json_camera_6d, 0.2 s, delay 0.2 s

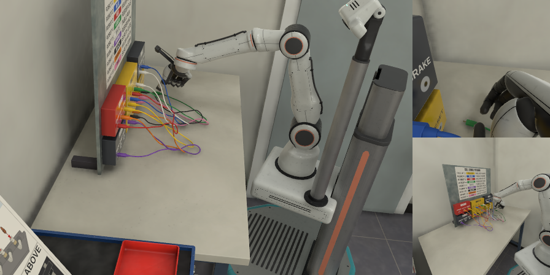R -199 -226 1892, -56 60 57, 28 -51 82, 8, tips 24 46 155, 25 88 157, 9 61 105, -14 57 94, -31 55 85. Base. Camera 918, 11 -83 -55
{"arm": {"position": [-0.199, -0.226, 1.892], "rotation": [-0.777, -0.618, -0.116, 0.280, -0.505, 0.816], "gripper": 0.008, "thumb": [0.024, 0.046, 0.155], "index": [0.025, 0.088, 0.157], "middle": [0.009, 0.061, 0.105], "ring": [-0.014, 0.057, 0.094], "little": [-0.031, 0.055, 0.085]}, "base": [0.000, 0.000, 0.000]}

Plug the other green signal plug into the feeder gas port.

{"arm": {"position": [-0.210, -0.210, 1.909], "rotation": [-0.776, -0.620, -0.117, 0.284, -0.509, 0.813], "gripper": 0.008, "thumb": [0.024, 0.046, 0.155], "index": [0.025, 0.088, 0.157], "middle": [0.009, 0.062, 0.105], "ring": [-0.014, 0.057, 0.094], "little": [-0.030, 0.055, 0.085]}, "base": [0.000, 0.000, 0.000]}
